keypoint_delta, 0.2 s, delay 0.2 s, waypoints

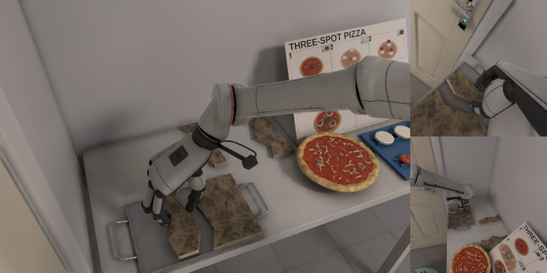R -70 687 490, -2 100 1, -90 -1 -43, 39, tips 21 39 176, 34 100 178, 10 99 177, -14 60 80, -31 59 72. Base. Camera 726, -1 68 74, 100 1 0

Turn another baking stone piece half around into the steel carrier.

R501508498487499492513500505t503527492i499487497m499488496r499501499l501499500 B500500500
